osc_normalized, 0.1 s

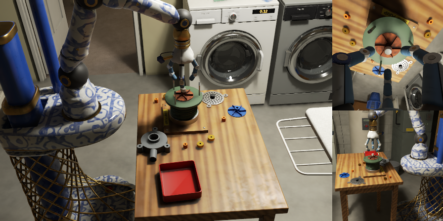R 474 25 1001, 0 -1 -100, 12 99 -1, 59, tips 0 -37 146, 33 19 146, -33 19 146. Base. Camera 410 -1197 1784, -1 80 -61, 100 -3 -4

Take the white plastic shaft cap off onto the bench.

[0.001, -0.003, -0.009, 0.000, 0.000, 0.000, 0.18, 0.000, 0.000, 0.000, 0.000, 0.000, 0.000, 0.000, 0.000, 0.000, 0.000, 0.000, 0.000]
